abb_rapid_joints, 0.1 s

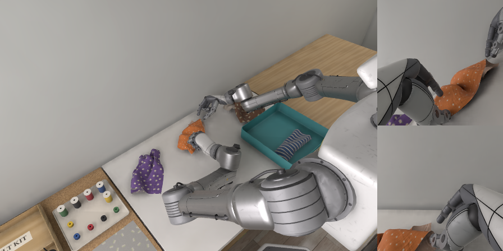R joints 55 32 -91 44 19 25 122, 786 -112 833, -6 81 -58, 100 7 0, 12, tips 15 30 134, 16 71 136, 6 46 81, -11 44 72. L joints 44 23 -90 82 -32 -82 116, 662 38 829, 63 9 -77, -76 -11 -64, 16, tips 15 -28 134, 17 -73 135, 7 -47 80, -11 -43 71. Torso joints 797. Base. Camera -22 549 1783, 58 -41 -70, -62 -79 -5
T_ROB_R: MoveAbsJ [54.6,32.0,-90.6,44.1,18.8,25.2,121.7], vmax, fine, tool0;
T_ROB_R: g_MoveTo 11.9;
T_ROB_R: Set_thumb [15.3,30.4,134.1];
T_ROB_R: Set_index [16.3,70.6,135.6];
T_ROB_R: Set_middle [6.4,46.5,80.5];
T_ROB_R: Set_ring [-10.9,43.7,71.7];
T_ROB_L: MoveAbsJ [43.9,23.2,-90.0,82.4,-31.7,-81.9,115.9], vmax, fine, tool0;
T_ROB_L: g_MoveTo 16.0;
T_ROB_L: Set_thumb [14.9,-28.1,134.1];
T_ROB_L: Set_index [16.6,-73.5,135.4];
T_ROB_L: Set_middle [6.6,-47.1,80.4];
T_ROB_L: Set_ring [-10.6,-43.4,71.5];
Set_torso [796.9];
Set_base [0.0,0.0,0.0];

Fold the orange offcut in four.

T_ROB_R: MoveAbsJ [54.5,30.6,-90.9,42.3,19.2,25.6,121.4], vmax, fine, tool0;
T_ROB_R: g_MoveTo 11.8;
T_ROB_R: Set_thumb [15.5,30.2,134.1];
T_ROB_R: Set_index [15.8,70.6,135.1];
T_ROB_R: Set_middle [6.3,46.7,80.8];
T_ROB_R: Set_ring [-10.9,43.7,72.0];
T_ROB_L: g_MoveTo 16.8;
T_ROB_L: Set_thumb [14.9,-27.1,134.7];
T_ROB_L: Set_index [16.3,-73.9,135.4];
T_ROB_L: Set_middle [6.6,-47.0,80.3];
T_ROB_L: Set_ring [-10.6,-42.8,71.2];
Set_base [0.2,0.0,0.0];
